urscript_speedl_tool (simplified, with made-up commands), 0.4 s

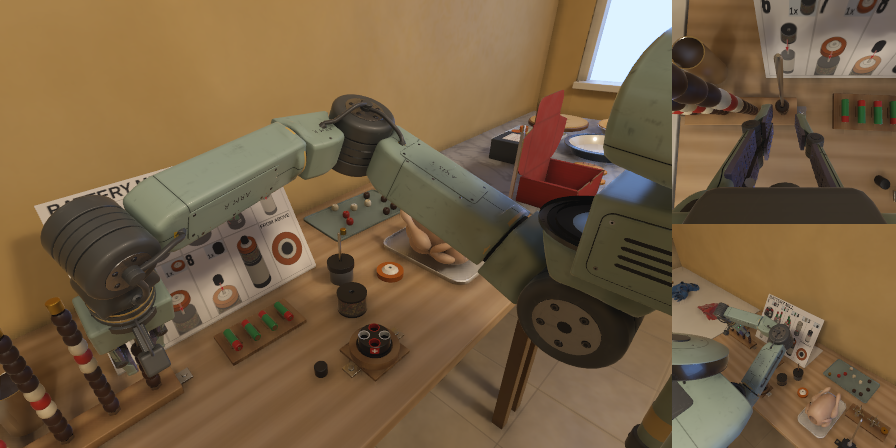R -287 388 357, -31 89 35, 75 0 66, 28. Base. Camera 510, -3 50 86, 100 5 0

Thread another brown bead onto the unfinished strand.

speedl(in_tool([-0.013, 0.141, -0.095, -0.04, -0.06, 0.07]), a=5)
rq_move(195)
set_base([0.000, 0.000, 0.000])
